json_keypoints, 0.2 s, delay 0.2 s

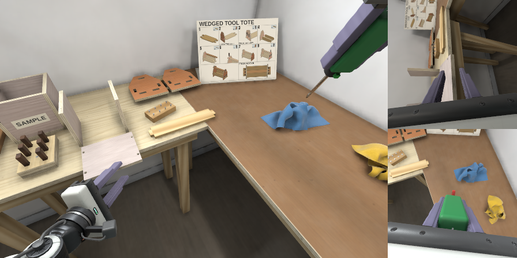R 499 -281 351, 39 0 -92, -1 -100 0, 42. L 471 221 21, 93 -13 -35, -38 -26 -89, 40. Base. Head 0 43. Camera 153 0 496, 73 0 -68, 0 -100 0
{"right": {"points": [452.9, -280.8, 461.9, 499.7, -250.2, 351.3, 499.1, -312.0, 351.2]}, "left": {"points": [359.5, 237.4, 63.2, 459.5, 213.6, -5.6, 481.9, 229.3, 47.4]}, "base": [0.0, 0.0, 0.000], "head": [0.001, 0.751]}

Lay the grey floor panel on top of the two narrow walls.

{"right": {"points": [452.5, -280.6, 462.9, 499.3, -255.2, 352.3, 498.8, -306.7, 352.3]}, "left": {"points": [340.6, 222.5, 12.6, 459.1, 228.6, -22.1, 461.4, 230.2, 37.5]}, "head": [0.003, 0.751]}
